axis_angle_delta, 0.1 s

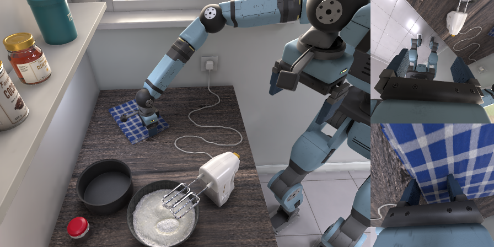R 635 -628 15, 0 -2 -100, -12 -99 2, 60. L 588 -43 530, 0 0 -100, 0 -100 0, 94. Camera 982 139 842, -41 -58 -70, -81 59 -2

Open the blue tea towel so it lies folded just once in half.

right position: 1.4 1.4 -0.2; rotation: -0.04 0.03 -1.00 9.0; gripper: 6.0
left position: 0.1 0.0 0.0
